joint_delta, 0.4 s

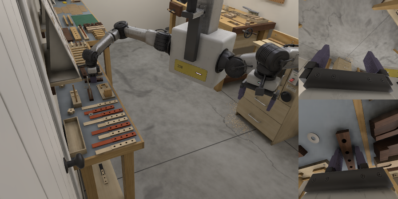R joints 106 97 -121 108 -96 77 -132, 341 -572 15, 0 0 -100, -59 -81 0, 36. L joints 10 114 12 123 122 -94 35, 322 410 316, 0 0 -100, 0 -100 0, 94. Torso joints 359. Base. Camera 1080 531 784, -62 -52 -59, -65 76 2

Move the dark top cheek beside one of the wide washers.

R500500500500500500500464 B500500500
